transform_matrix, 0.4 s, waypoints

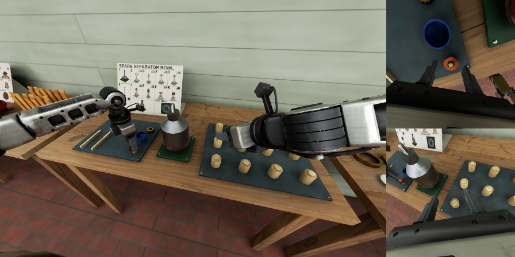R 430 -17 192, 61 45 -65, 59 -81 0, 57. L 436 363 50, 0 1 -100, -54 -84 0, 54. Camera 123 20 444, 75 18 -63, 23 -97 0
right matrix: 0.526 0.588 0.615 0.430 0.382 -0.809 0.447 -0.017 0.760 -0.001 -0.650 0.192; gripper: 0.057
left matrix: 0.840 -0.543 -0.004 0.436 -0.543 -0.840 0.008 0.363 -0.007 -0.005 -1.000 0.050; gripper: 0.054

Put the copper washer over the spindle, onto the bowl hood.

right matrix: 0.518 0.591 0.618 0.430 0.383 -0.806 0.451 -0.017 0.765 0.004 -0.644 0.191
left matrix: 0.840 -0.542 0.000 0.436 -0.542 -0.840 0.007 0.363 -0.003 -0.006 -1.000 0.033
